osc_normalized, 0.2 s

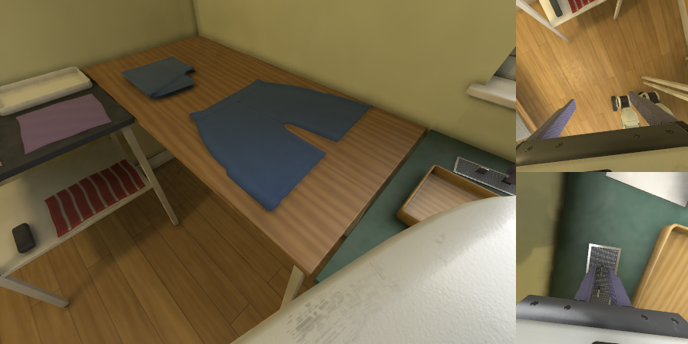R 140 -828 836, 0 0 -100, -37 93 0, 28. L 399 300 1013, 0 0 -100, 0 -100 0, 128. Base. Head -30 48. Camera 138 -39 1288, 58 -34 -74, -50 -87 0

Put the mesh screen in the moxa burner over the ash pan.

[-0.003, -0.004, -0.079, 0.001, 0.000, -0.014, 0.56, 0.000, 0.000, 0.000, 0.000, 0.000, 0.000, -1.00, 0.000, 0.000, 0.000, 0.000, 0.000]
